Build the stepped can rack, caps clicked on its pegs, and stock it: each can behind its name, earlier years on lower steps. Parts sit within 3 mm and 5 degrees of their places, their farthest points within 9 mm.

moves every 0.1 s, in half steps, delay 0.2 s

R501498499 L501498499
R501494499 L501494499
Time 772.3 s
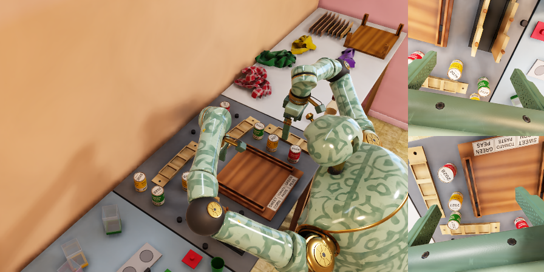C544 R581729496500600499446500416110e628700545 L511732448500600501446501416110e505690377

R503484497e507482495 L503482497e513476495
R506472497501500501500e514466491 L504470498501500501500e520456493
R506458497e519452488 L506456497e525446493
R504448498e519448485 L506448497e525444496
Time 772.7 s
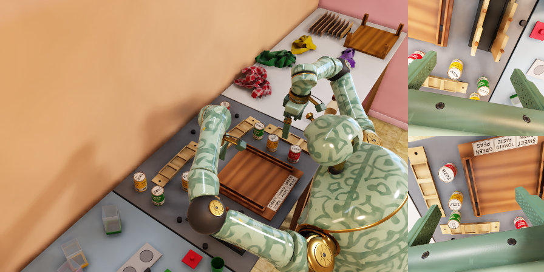C544 R581727496501600499446500416110e628698545 L511730448500600501446501416110e506688376

R501448499e516450485 L501448499e524448497
R501456499e515454487 L500456500e520454499
R501460499e515456489 L501460499e517458499
R501456499e515452487 L503456500e520454499
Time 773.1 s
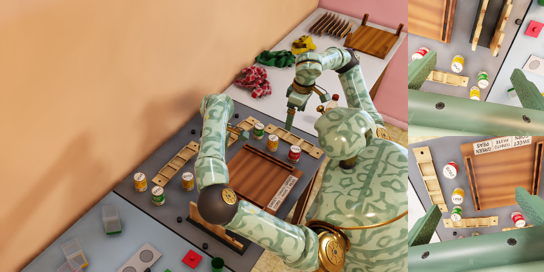C544 R582716495500600500446500416110e632687541 L511719447500600501446501416110e511676375

R501458499e514454488 L501458499e518456501
R501458499e514454488 L500460500e517458499
R499456499e515450487 L500456500e518456501
R501460499e514454488 L501458499e516460501
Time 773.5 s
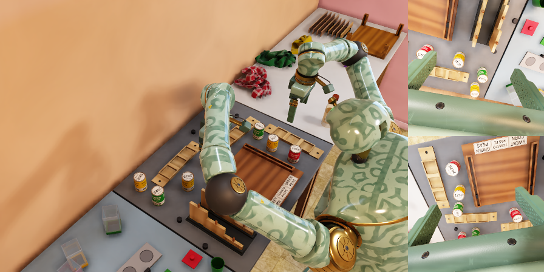C544 R582707495500600500446500416110e635677539 L511710447500600501446501416110e515666375

R501458499e514454488 L500458500e516460501
R500458500e514454488 L500458500e517458502
R500458500e511454488 L500460500e514462502
R499460499e511454488 L500460500e514462502
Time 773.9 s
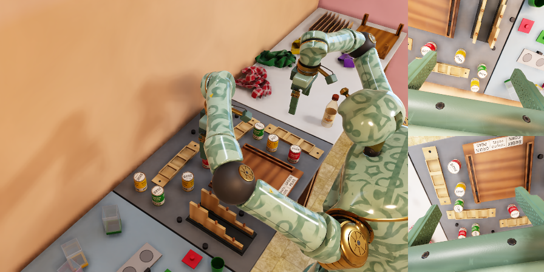C544 R582698495500600500446500416110e638667536 L511701448500600501446501416110e519657376

R497460500e511454488 L499462501e516462504
R499468501499500499500e509460490 L499470501e512468505
R499480501e508470494 L499484501e506478503
R497494500e503484497 L499494501500500500500
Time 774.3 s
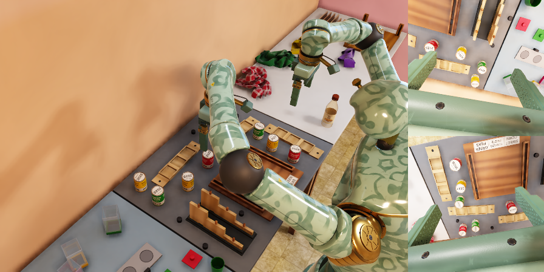C544 R581690495500600500445500416110e640657533 L511693448500600501446501416110e522649376

hold
hold
L501496499500500500500
hold
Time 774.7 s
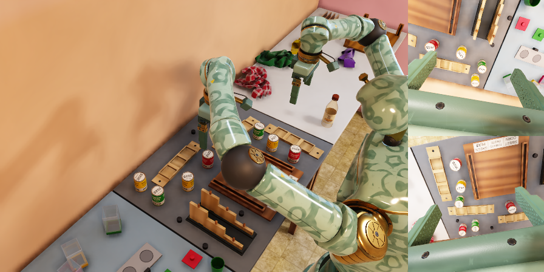C544 R581689496501600499446500416110e641653532 L511692448500600501446501416110e523646377

R501498499500502500460 L500498494500502500460
R495506493500510500460 L495504485500510500460
R490514488500518500460 L492510473500518500460
R482520481500528500468 L487516461500528500468
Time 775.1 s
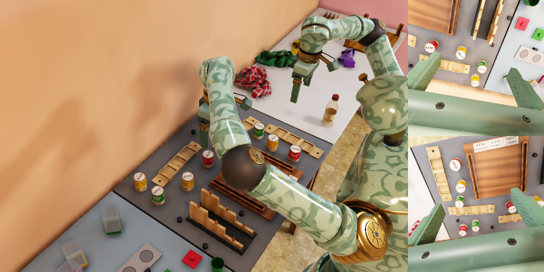C544 R581689496501600499444500417082e641653532 L510692447500600501445501416083e523646377

R478524477500534503500 L485518451500536500500
R476528476501538501500 L482520446500538500500
R476528476500538500500 L482520446500538500500
R476530476499538501500 L483520447500538500500
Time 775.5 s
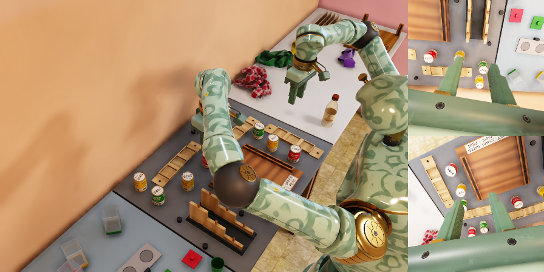C544 R577694492500600499428500431037e636655532 L507696439500600501428501431038e519650369

R476530476499540501500 L483522447499538499500
R478528477500540500500 L483522447499538499500
R476528476500538500500 L482522446499540501500
R476528476500538500500 L482520446500540500500
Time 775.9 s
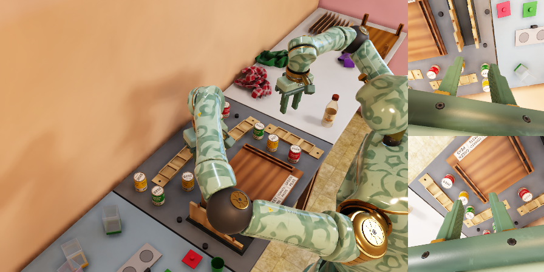C544 R571701486500600499411500455037e628659531 L503701427501600501411501454038e516657358

R476528476499538501500 L483520447500538500500
R476530476499538501500 L482522448500538500500
R476530476501538501500 L482522448497538500500
R478528477500538500500 L482520448497538500500
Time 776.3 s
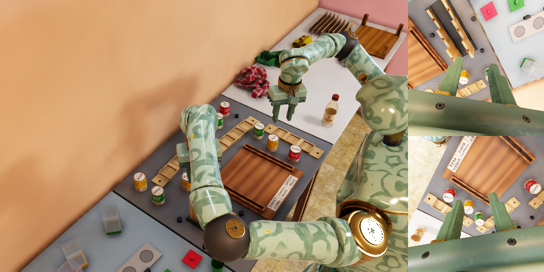C544 R566707481500600499402500482037e620663530 L499706416500600501402500482038e515664347

R478528477500538500500 L483520447500536500500
R476528476500538500500 L483522447500536500500
R475530474500538503500 L484520450500536500500
R476530476499540501500 L485516460500530500500
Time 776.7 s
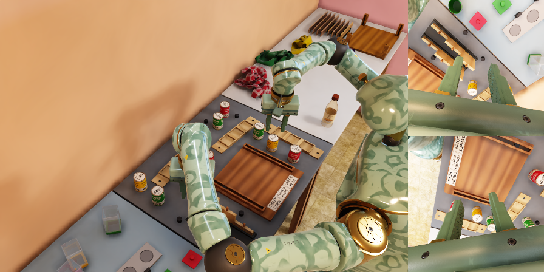C544 R561714476500600500401500511037e613668527 L495711404500600500400500510038e515671338

R478528477500538500500 L492510473500520500500
R478528477500538500500e468532482 L497504486500510500500
R476530476500538500500
R476528476499538501500
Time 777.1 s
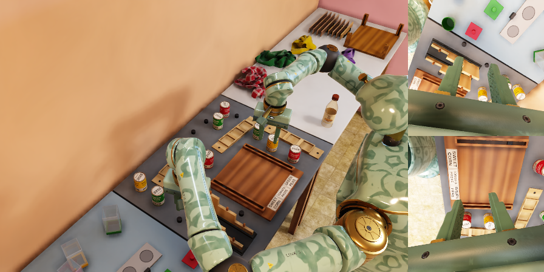C544 R555721471500600500408500539037e606673523 L493714397500600500404500529038e517675331

R476528476500538503500
R476530476501538501500
R476530476500538500500
R476528476500540500500
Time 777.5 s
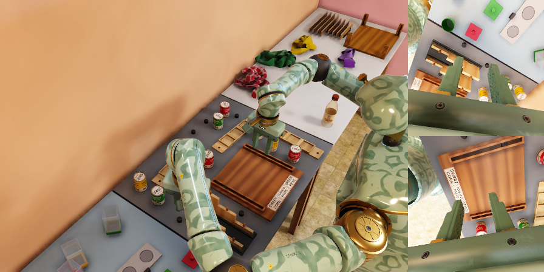C544 R550727466500600500423500563037e600679519 L492714396500600500404500529038e517676331

R476528476500540500500
R476530476500538500500
R476530476499538501500
R476528476499538501500
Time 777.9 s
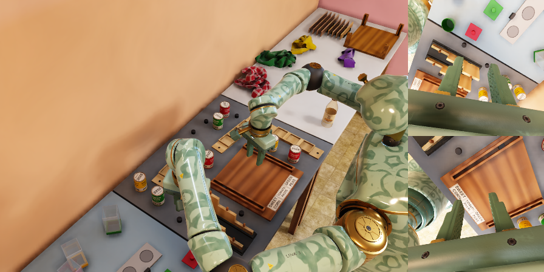C544 R545734461500600500444500583037e595685514 L492714396500600500404500529038e517676331

R478528477500538500500
R478530477500538500500
R476530476501538501500
R476528476501538501500e484534467
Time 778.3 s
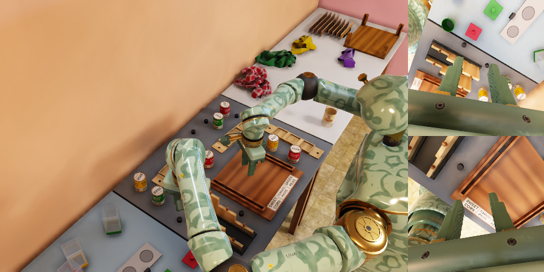C544 R540741455501600500470500595037e590691508 L492714396500600500404500529038e517676331

R476528476499538501500e486534468
R476530476499538501500e486530468
R475530477500538500500e487524467
R476528476500538500500e484512467
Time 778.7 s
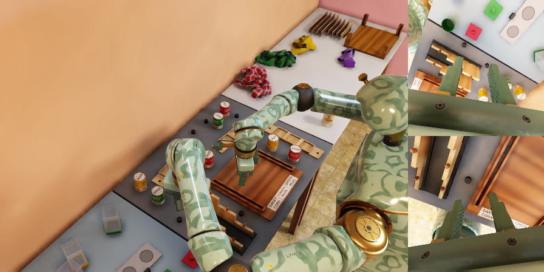C544 R534748450500600500499500600037e587697501 L492714396500600500404500529038e517676331

R476528476500538500500e487510467
R476530476500538500500e489516465
R476530476500538500500e490516464
R476530476501536501500e490510464 L501500499
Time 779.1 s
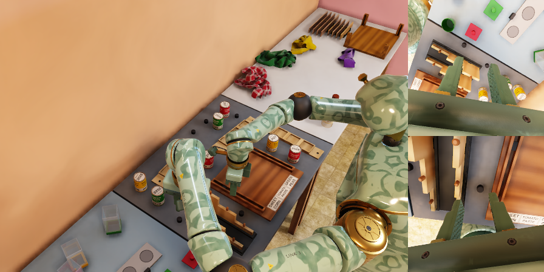C544 R529754445501600500528500596037e584701494 L492714396500600500404500529038e517676331

R478526477500534503500e490508466
R485520481499528501500e492504473
R490514488500520500500e493498480
R493506493500512500500e497496489
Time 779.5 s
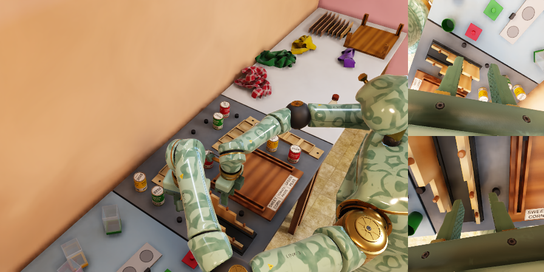C544 R524760440501600500552500586037e581703486 L492714396500600500404500529038e517676331

R498502496
hold
hold
hold
hold
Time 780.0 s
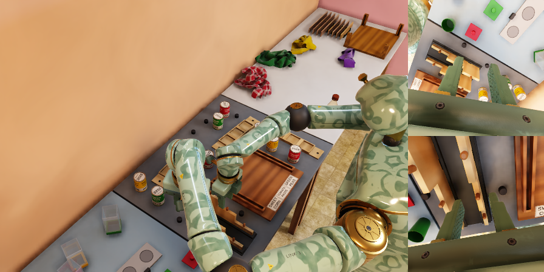C544 R523762439501600500558499581037e580703483 L492714396500600500404500529038e517676331

hold
L503498500
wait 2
R501502501
R501514501
R501530501
R500544500
R500550500501500501500
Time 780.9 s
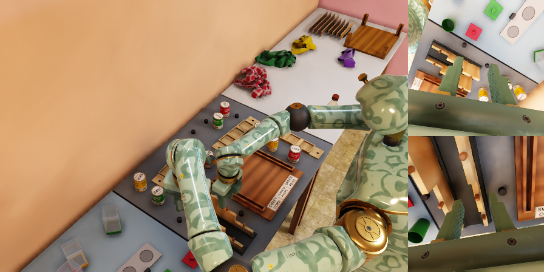C544 R523763439501600500558500581037e580704483 L493714396500600500404500529038e517676331

R501548499
R501542499
R501534499
R500522500
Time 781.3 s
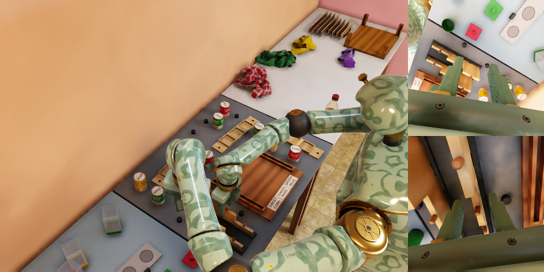C544 R523773439500600501558499582037e581709481 L493714396500600500404500529038e517676331

R501510501
hold
hold
R500498500500500500462
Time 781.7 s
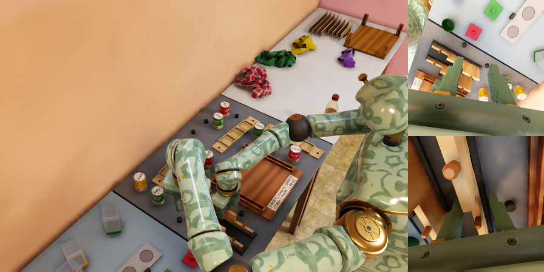C544 R523779439500600501558499582037e582712479 L493714396500600500404500529038e517676331

hold
hold
hold
R501496499
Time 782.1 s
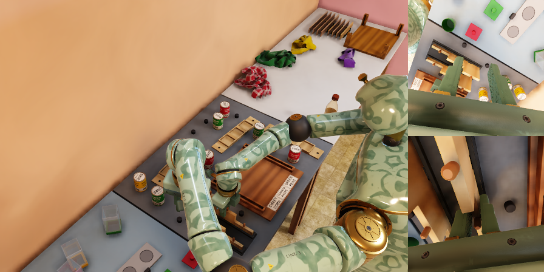C544 R523779439500600501558499582009e582712479 L493714396500600500404500529038e517676331

R501480499
R503460503
R510452512
R520456526
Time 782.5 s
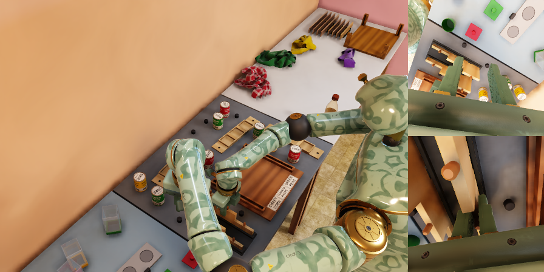C544 R523776439500600501558499582009e582711480 L492714396500600500404500529038e517676331

R532472551
R543490572
R552500583500500500500
R556502587e553510587
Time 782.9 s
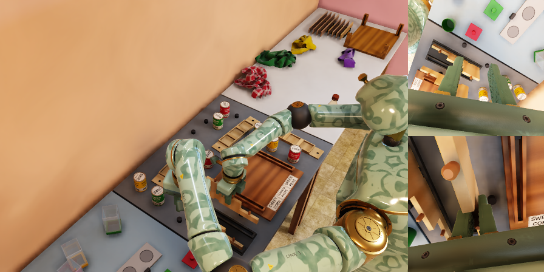C544 R528769447500600501558500582009e584707490 L492714396500600500404500529038e517676331

R556502589
R556502589
R556502589
R556502589
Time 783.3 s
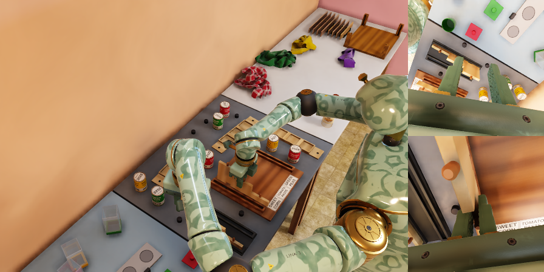C544 R539770465500600500558500582009e595709508 L493714396500600500404500529038e517676331

R556500589
R558500588
R558502588
R555502585
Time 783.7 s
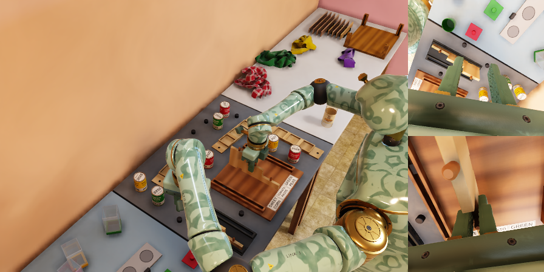C544 R551770485500600500558500582009e609707523 L493714396500600500404500529038e517676331

R552500585
R550500581
R543500566
R530498547
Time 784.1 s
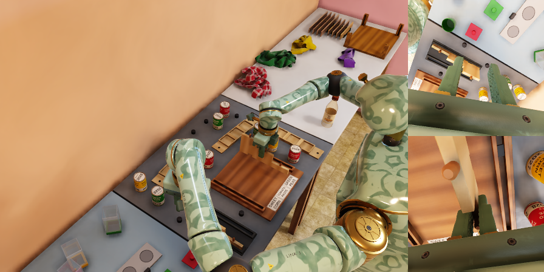C544 R563770503500600500558500582009e626705533 L493714396500600500404500529038e517676331

R517498526
hold
hold
hold
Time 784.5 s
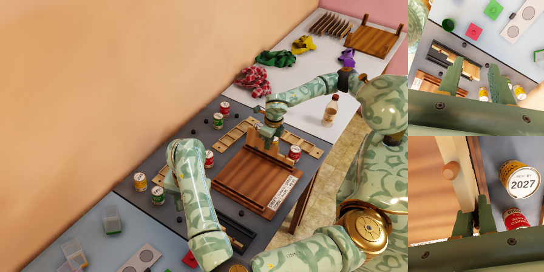C544 R569771512501600500558500582009e636703537 L493714396500600500404500529038e517676331

R500506500
R500512500
R501516499
R501518499
R501518499
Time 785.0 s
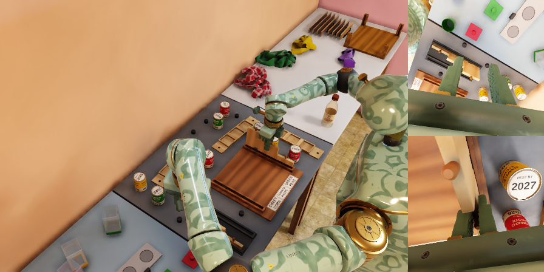C544 R569772512501600500558500581009e636704536 L493714396500600500404500529038e517676331

R499516499
R500516500
R500516500
R500516500
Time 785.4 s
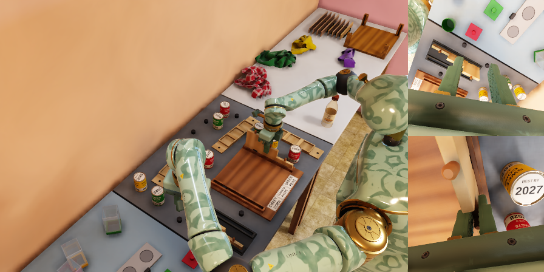C544 R569776512501600500558499581009e635706536 L493714396500600500404500529038e517676331

R500516500
R501522499
R501526499
R501528499
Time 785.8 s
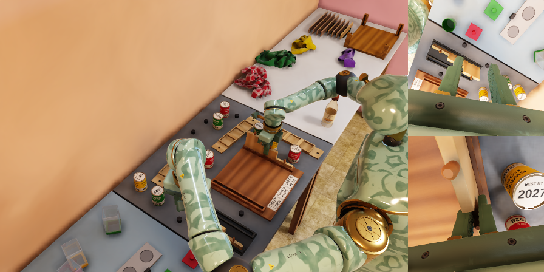C544 R569778512501600500558499582009e635707536 L493714396500600501404500529038e517676331

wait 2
R501514499
R501502499500500500511
R501500499
hold
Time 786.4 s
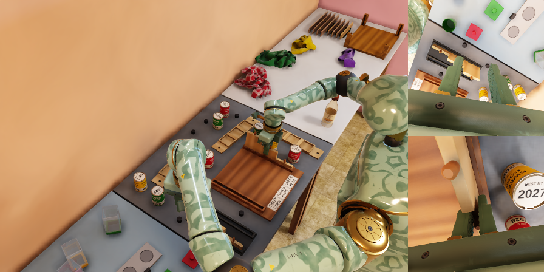C544 R569778512501600500558499581009e635707536 L493714396500600500404500529038e517676331

hold
R500494500 L501500501500502500500
R500474500 L504506504500508500500
R503452500 L507514507500516500500
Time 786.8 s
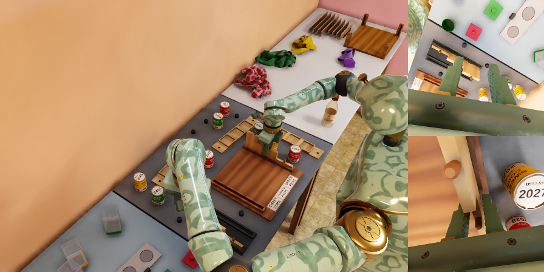C544 R569778512501600500558499582020e635707536 L493714396500600500404500529038e517676331

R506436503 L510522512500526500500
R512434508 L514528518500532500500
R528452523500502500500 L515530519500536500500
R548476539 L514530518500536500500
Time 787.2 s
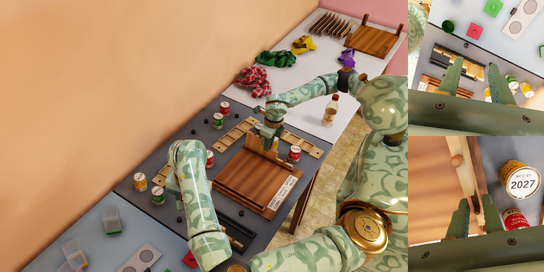C544 R569769512501600500558499581020e636703537 L494717398500600500408500540038e516677331

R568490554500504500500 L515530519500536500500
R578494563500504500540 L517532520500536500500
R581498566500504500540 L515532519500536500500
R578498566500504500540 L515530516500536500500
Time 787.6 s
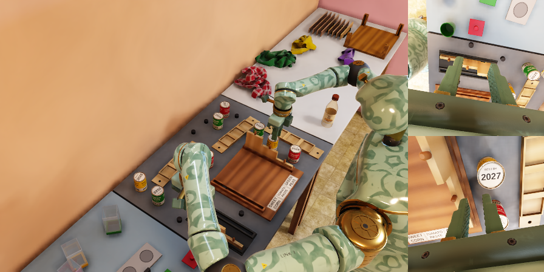C544 R578762520500600500560500580020e648698540 L497723402500600500422500563038e515682334

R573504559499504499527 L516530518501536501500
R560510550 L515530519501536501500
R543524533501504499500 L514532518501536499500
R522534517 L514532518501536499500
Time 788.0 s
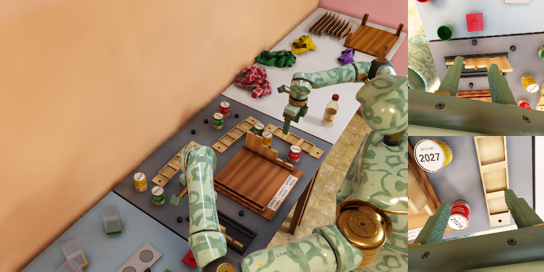C544 R595762534500600500562500579083e666695539 L500730406500600500442500581038e514687337

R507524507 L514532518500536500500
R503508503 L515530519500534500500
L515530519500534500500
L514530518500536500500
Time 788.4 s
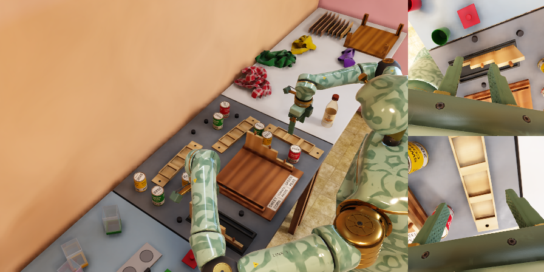C544 R601768539501600500563499578083e671695538 L502737410500600500466500594038e513692340

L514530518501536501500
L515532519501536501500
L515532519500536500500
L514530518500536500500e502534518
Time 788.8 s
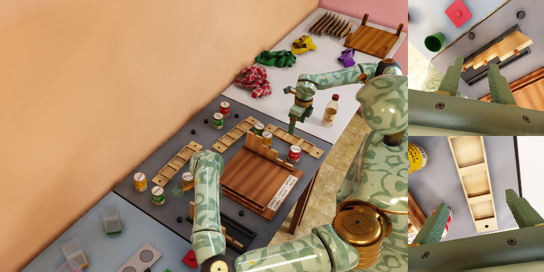C544 R601768539501600500563499578083e671695538 L505744415500600500492500600038e513698344

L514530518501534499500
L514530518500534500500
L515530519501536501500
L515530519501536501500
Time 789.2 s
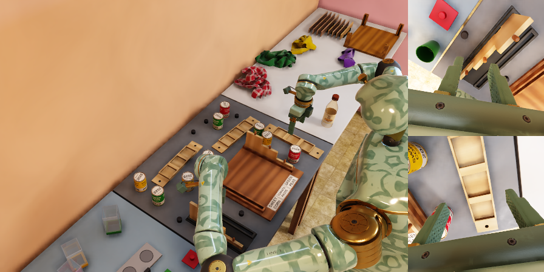C544 R601768539501600500563499578083e671695538 L508751419500600500519500598038e514705348

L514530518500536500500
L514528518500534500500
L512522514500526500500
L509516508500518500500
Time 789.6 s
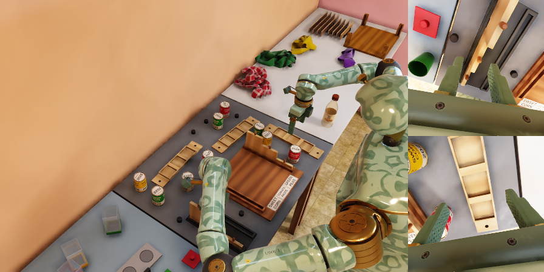C544 R601768539501600500563499578083e671695538 L511758423500600500545500589038e515711352

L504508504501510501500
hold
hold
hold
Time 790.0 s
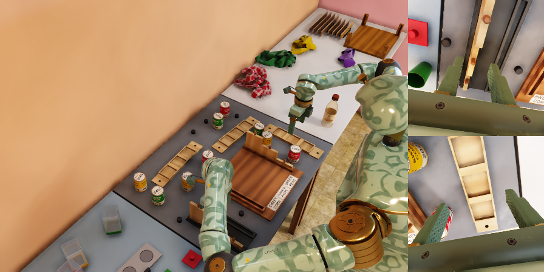C544 R601768539501600500563499578083e671695538 L513762425500600500558500582038e516714354

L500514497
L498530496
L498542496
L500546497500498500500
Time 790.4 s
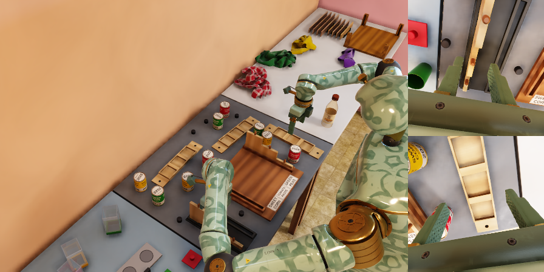C544 R601768539501600500563499578083e671695538 L513763425500600500558500582038e516715353

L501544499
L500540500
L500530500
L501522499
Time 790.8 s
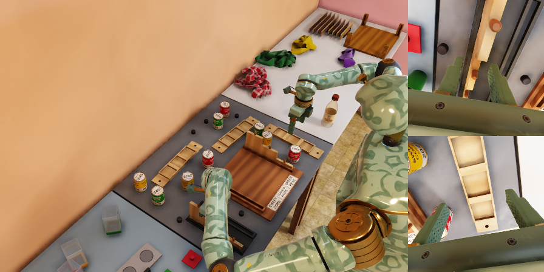C544 R601768539501600500563499578083e671695538 L513773424500600500557500582038e518720353

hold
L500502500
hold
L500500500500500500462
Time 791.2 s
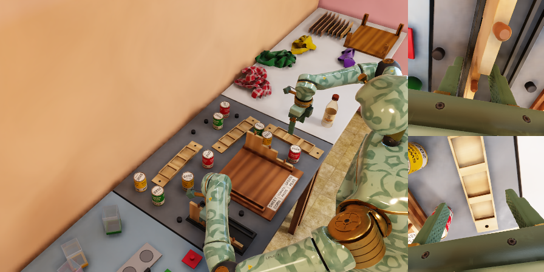C544 R601768539501600500563499578083e671695538 L513778424500600500557500582038e520723353

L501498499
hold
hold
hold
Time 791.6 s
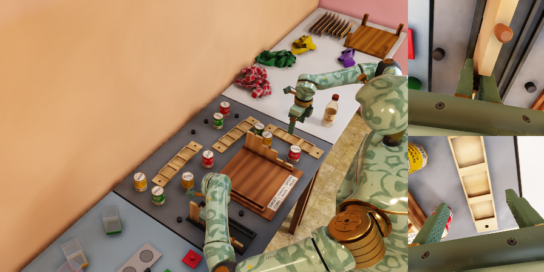C544 R601768539501600500563499578083e671695538 L513778424500600500557500582009e520723353

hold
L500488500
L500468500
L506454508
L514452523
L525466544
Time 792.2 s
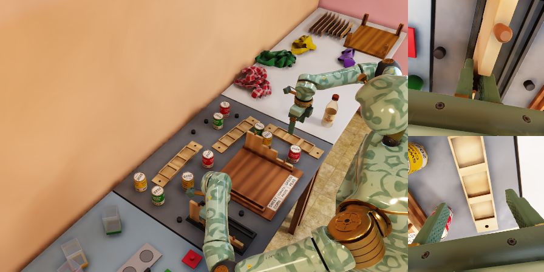C544 R601768539501600500563499578083e671695538 L513775424500600500557500582009e519722353

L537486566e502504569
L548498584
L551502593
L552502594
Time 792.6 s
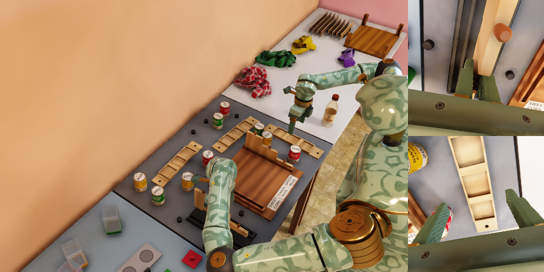C544 R601768539501600500563499578083e671695538 L518768434500600500557500582009e517719362

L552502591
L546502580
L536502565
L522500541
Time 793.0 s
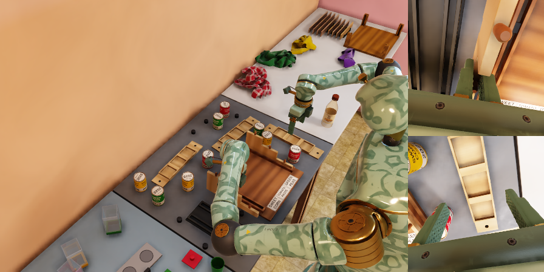C544 R601768539501600500563499578083e671695538 L528769454500600499557501582009e521720383

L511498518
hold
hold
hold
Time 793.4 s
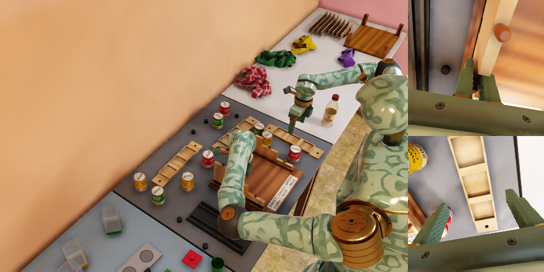C544 R601768539501600500563499578083e671695538 L534770463500600500557500582009e525720392

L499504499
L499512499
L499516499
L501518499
